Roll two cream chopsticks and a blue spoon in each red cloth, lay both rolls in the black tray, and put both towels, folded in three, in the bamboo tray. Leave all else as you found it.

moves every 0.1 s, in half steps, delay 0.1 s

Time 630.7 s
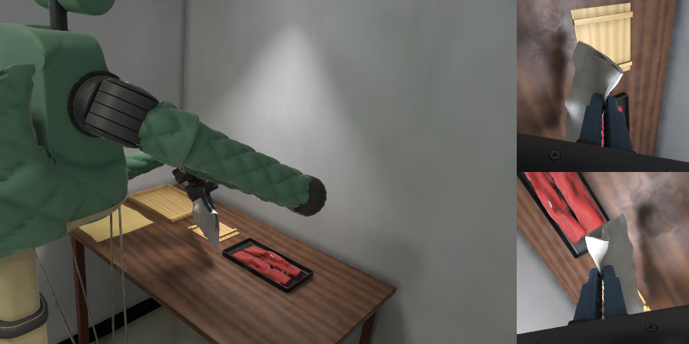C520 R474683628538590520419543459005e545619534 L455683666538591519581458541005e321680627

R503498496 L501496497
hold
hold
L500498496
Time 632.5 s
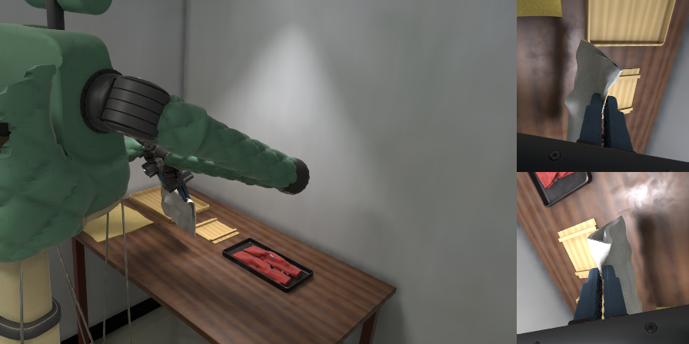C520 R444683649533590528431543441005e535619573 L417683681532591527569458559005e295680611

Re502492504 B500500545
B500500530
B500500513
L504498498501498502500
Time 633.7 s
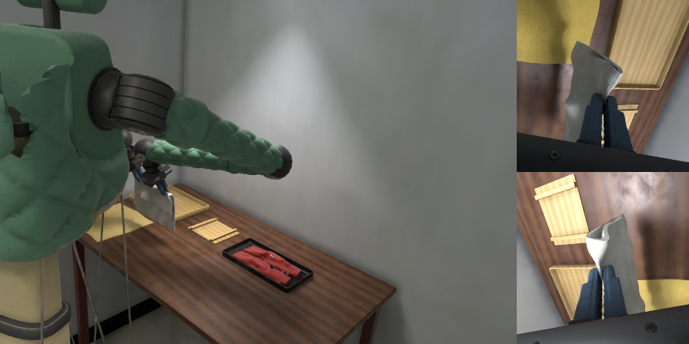C520 R424683657528591531440542432005e526618596 L393683685528591532560458568005e283680599

hold
hold
hold
hold
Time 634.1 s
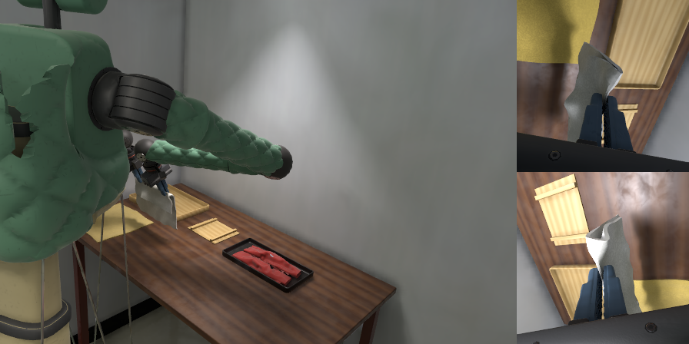C520 R425683657528591531440542432005e526618595 L394683685528591532560458568005e283680599

hold
hold
hold
hold
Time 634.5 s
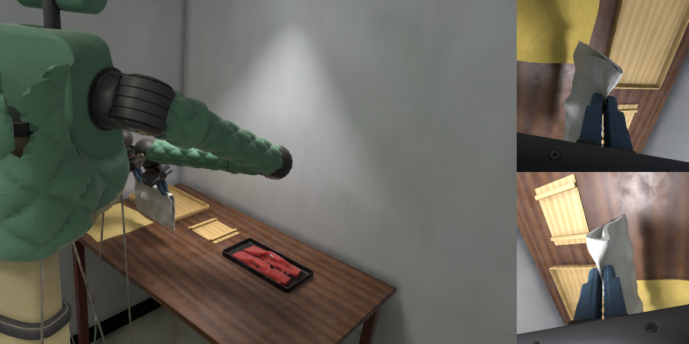C520 R425683657528591531440542432005e526618595 L393683685528591532560458568005e283680599

hold
hold
hold
hold
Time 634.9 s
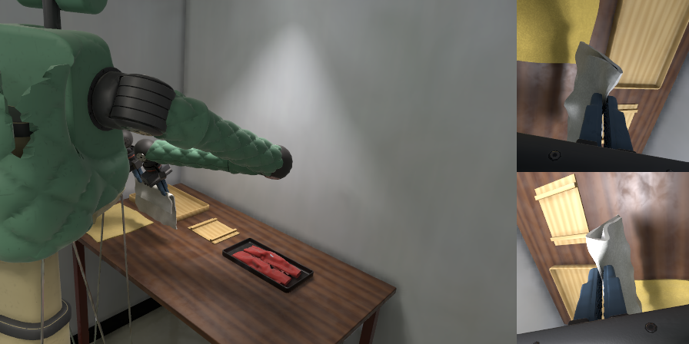C520 R425683657528591531440542432005e526618595 L393683685528591532560458568005e283680599

hold
hold
hold
hold
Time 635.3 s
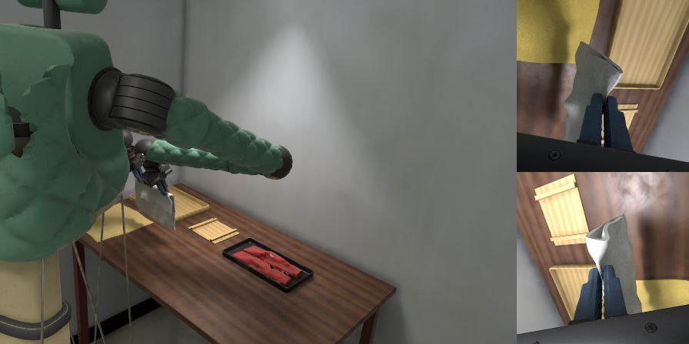C520 R425683657528591531440542432005e526618595 L393683685528591532560458568005e283680599

hold
hold
hold
hold
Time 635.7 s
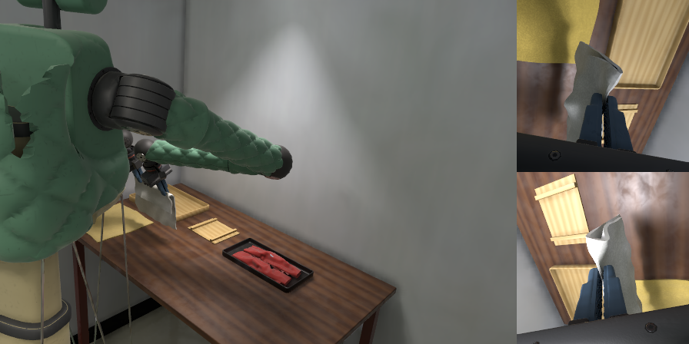C520 R425683657528591531440542432005e526618595 L393683685528591532560458568005e283680599

hold
hold
R495498512 L492498511
R486498527 L485498528501500502500
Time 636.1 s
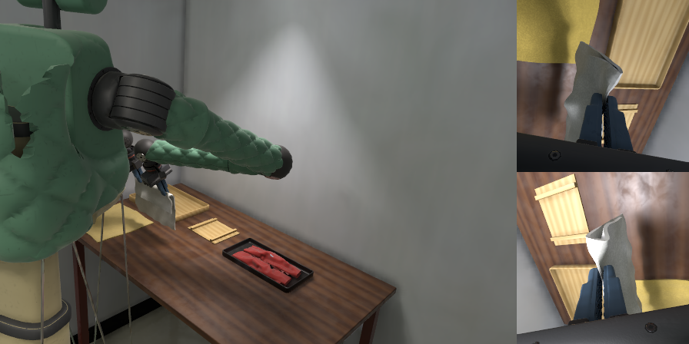C520 R425683657528591531440542432005e526618595 L393683685528591532560458568005e283680599

R480496541 L478496542504500503500
R476498552 L476496550504498503500
R476498554 L476496554504498503500
R480496554 L478496555504500503500e507488532
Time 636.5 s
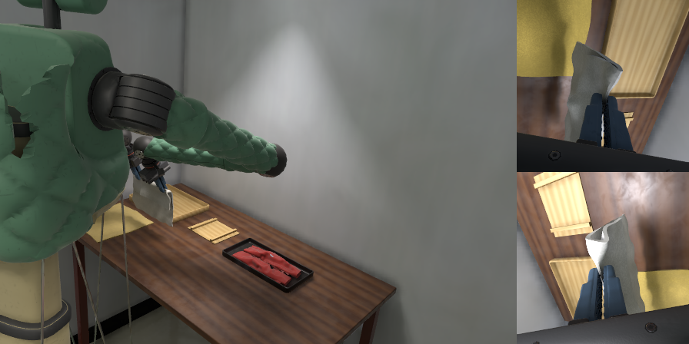C520 R421683666528591531440542432005e520618601 L389683694526591533561458567005e281677604

R483494555 L483496555504500504500e512488534
R486496554 L486494554e511486537
R487496555 L486496554504498504500e511484537
R490498556 L487496555e516486537
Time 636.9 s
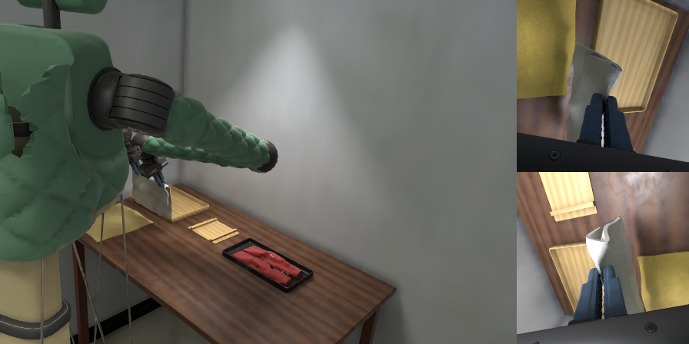C520 R417683679528591531440542432005e513617607 L385683707524590535562458566005e281674610

R491498558 L491496558504500503500e519486538
R493500557 L492500560504500503500e519486539
R493502559 L493502559504498504500e524484539
R497506562 L496504560504500504500e528484539
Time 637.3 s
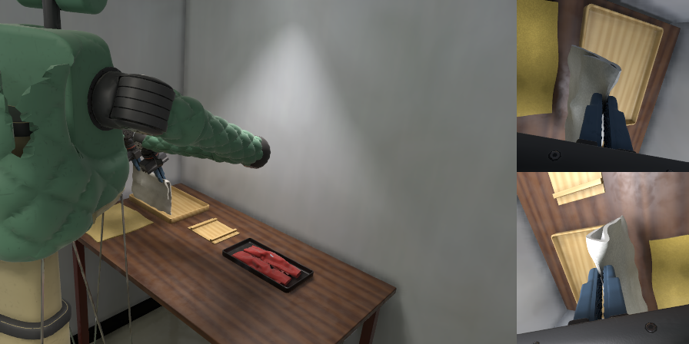C520 R414683692528591531440542432005e507616612 L383684720522590538563458565005e283671617

R504506558 L504506558504500503500
R511510555 L511510555504500503500
R519512548e478496515 L519512548
R525514546 L525514546
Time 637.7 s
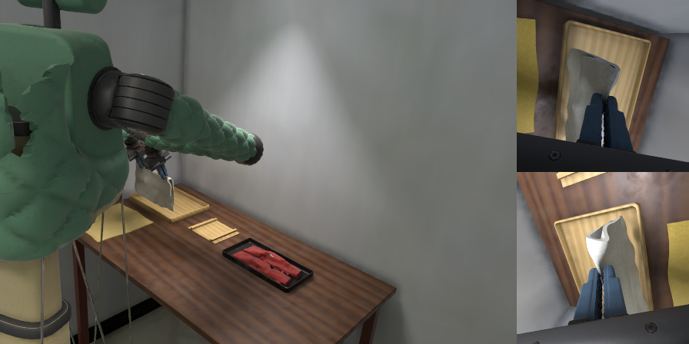C520 R415686706528591531440542432005e501615616 L383686734519590539564458564005e288668624

R529516541 L527516540501498502500
R526518534 L526516534
R521514525 L521512525
R515508517 L515508517
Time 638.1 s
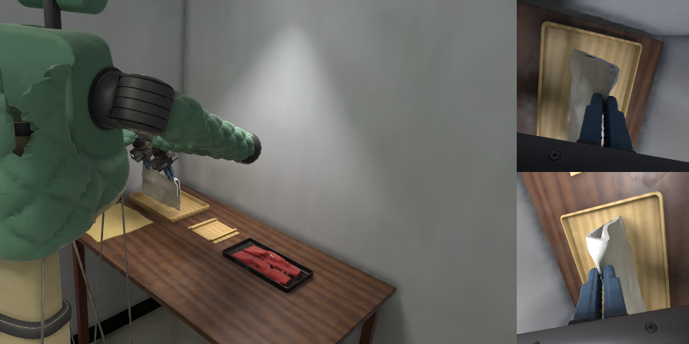C520 R421691716528591531440542432005e499615617 L389691743518590540564458565005e295667629

R508502507 L508502507
hold
hold
L501496497
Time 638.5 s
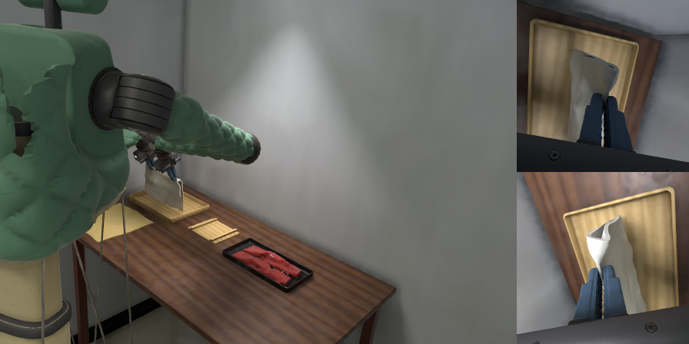C520 R423692719528591531440542432005e499615618 L391692746518590540564458564005e298666631

R501496497500498500500
hold
L502496499
hold
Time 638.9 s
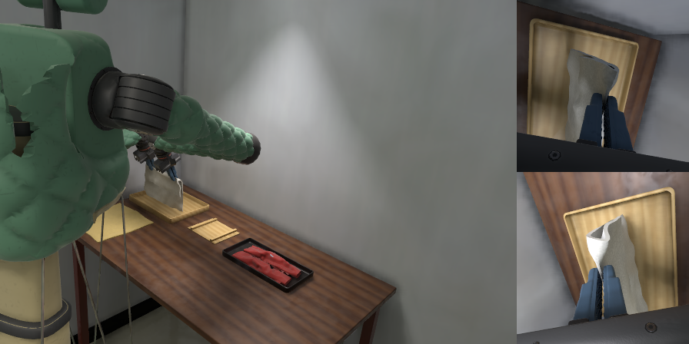C520 R423692719528591532440542432005e499615617 L391692746518590540564458564005e298666631

hold
hold
hold
hold
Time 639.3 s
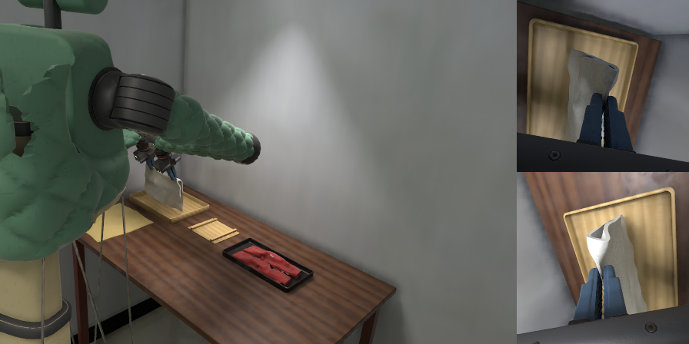C520 R423692719528591532440542432005e499615617 L391692746518590540564458564005e298666631

hold
R506500504 L506498504
R512504510 L510502511
R515508517 L515506517
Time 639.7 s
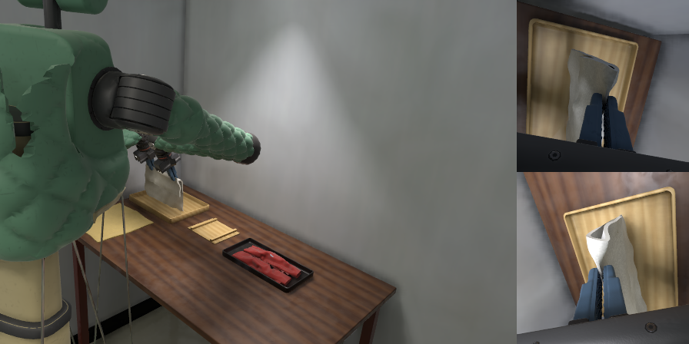C520 R423692719528591532440542432005e499615618 L392692747518590540564458564005e298666631

R520510522 L519510520
R520510522 L520510522e543494519
R520510522 L520510522
R520510522502500499500e480500510 L520510522
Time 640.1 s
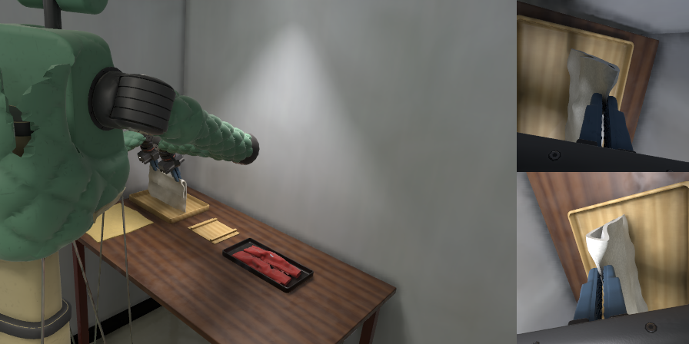C520 R427695724528591531440542432005e498616618 L395695752518590540564458565005e304665634

R521510521 L521510521502500499500
R523510520502500499500 L523510520504500498500
R521510521504500498500 L521508521504500498500
R522510522504500496500 L521508521503500496500
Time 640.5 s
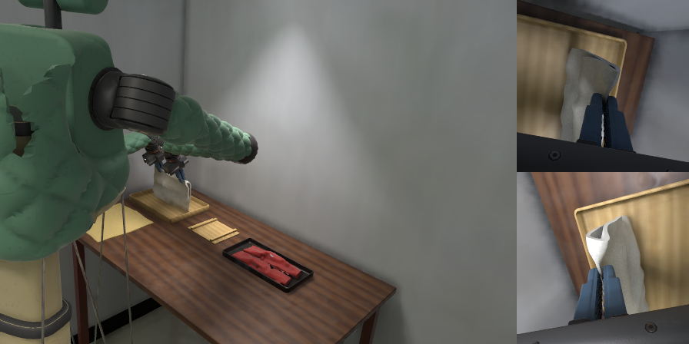C520 R431698729528590532440543432005e496615619 L400698757519589541564457564005e309664637

R521510521 L521510521503500496500
R520512519504498498500 L520512522505502497500
R519512520505498497500 L519512520
R520514519 L520514519504500498500
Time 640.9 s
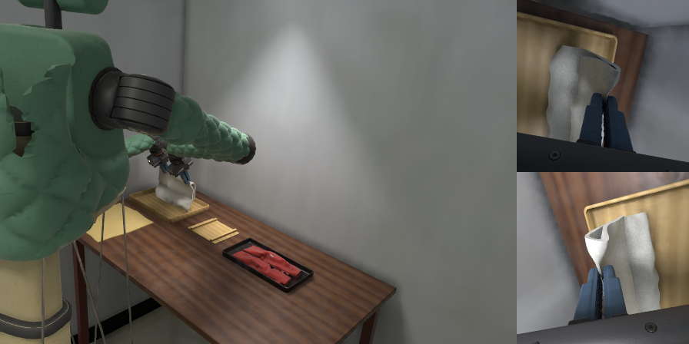C520 R436702735530589534441546433005e495616619 L404701762521588543563455562005e314663639

R520514517 L520514517
R520516517502500499500 L518516518501500497500
R518518518 L518516518
R517520516501500497500 L517518516504500498500
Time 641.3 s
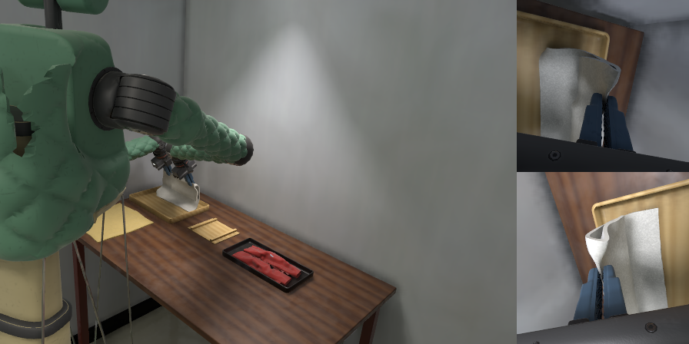C520 R440706739531588536442547434005e492618620 L408706767522587544563453562005e319661641

R516518514503500496500e461508512 L519518515
R517518516e461508512 L517518516
R519518515e461512511 L517518516502500499500
R515520513502500499500e460514509 L515518513
